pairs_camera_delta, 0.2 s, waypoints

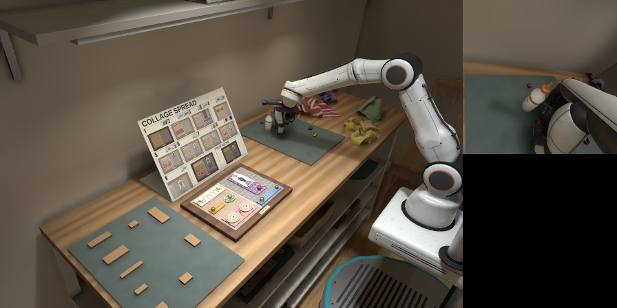R 221 -106 1611, -2 84 54, 0 -54 84, 6, tips 24 47 155, 25 87 157, 9 62 105, -14 57 93, -30 56 85. Base. Camera 790, 3 -84 -54

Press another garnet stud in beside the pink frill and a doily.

position x=+1 y=+0 z=+0 grip=-1 thumb thumb_x=+0 thumb_y=+0 thumb_z=+0 index index_x=+0 index_y=+0 index_z=+0 middle middle_x=+0 middle_y=+1 middle_z=+0 ring ring_x=+0 ring_y=+0 ring_z=+0 little little_x=+0 little_y=+0 little_z=+0 | base forward=+0 left=+0 turn_left=+0.0
